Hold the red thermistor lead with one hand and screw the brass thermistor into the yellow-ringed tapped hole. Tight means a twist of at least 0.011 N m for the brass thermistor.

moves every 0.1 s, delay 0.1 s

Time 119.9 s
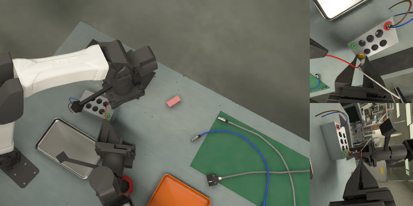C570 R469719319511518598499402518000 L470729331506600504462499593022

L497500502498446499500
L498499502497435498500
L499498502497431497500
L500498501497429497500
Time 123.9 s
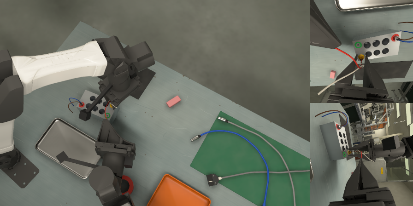C570 R469719320511518598499402518000 L469729331504600504428501569022

L501497500497429497500
L501497500497428497500
L501498499496428497500
L501498499496430497500
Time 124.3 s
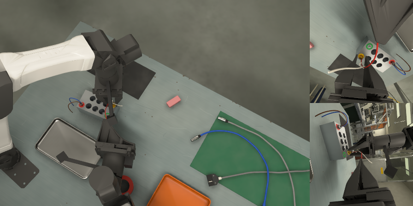C570 R469719320511518598499402518000 L469728331504600504400504503022

L501499499497436497500
L501499499498450498500
L501499501499464498486
L501499500499480499500
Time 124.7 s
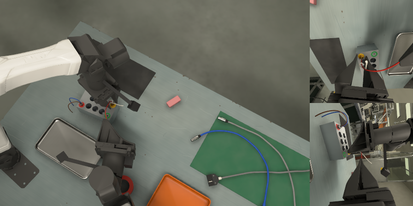C570 R469719320511518598499402518000 L470728331504600503429505430021

hold
hold
L500499500501502499500
L499500501501516500500
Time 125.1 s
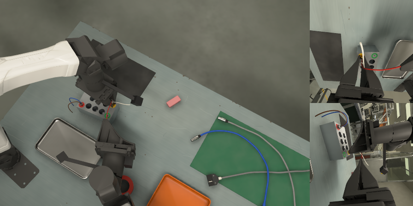C570 R469719320511518598499402518000 L470728331504600503438505422009

L498500501502534502500
L498500500502552503500
R500500502 L498500499503564503500
L498500500503570503500
